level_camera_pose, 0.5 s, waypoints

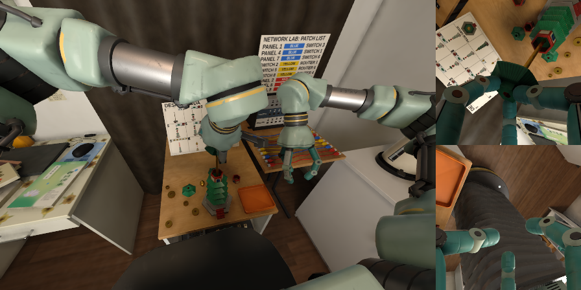R 232 354 271, 11 87 -47, 21 -49 -85, 40, tips 0 -20 133, 28 16 147, -28 16 147. L -2 268 318, -9 83 55, 15 56 -82, 20, tips 0 15 133, 18 -9 149, -18 -8 149. Base. Camera 614, 0 66 75, 100 0 0
R558589318511587453521451415040t500500500i500500500m500500500 L500567330491583555515556418020t500500500i500500500m500500500 B500500500

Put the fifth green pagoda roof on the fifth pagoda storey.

Rm501500500 L499592330491583555515556418006t500499500i491503497m509503497
